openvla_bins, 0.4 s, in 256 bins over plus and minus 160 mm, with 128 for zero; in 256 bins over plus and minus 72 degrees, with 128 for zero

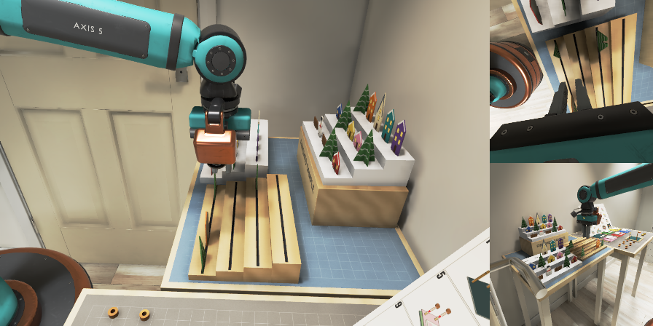R -47 6 658, -2 85 53, 100 4 -3, 16. Camera 475, 2 -85 -53

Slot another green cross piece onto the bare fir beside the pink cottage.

115 175 63 128 127 127 38
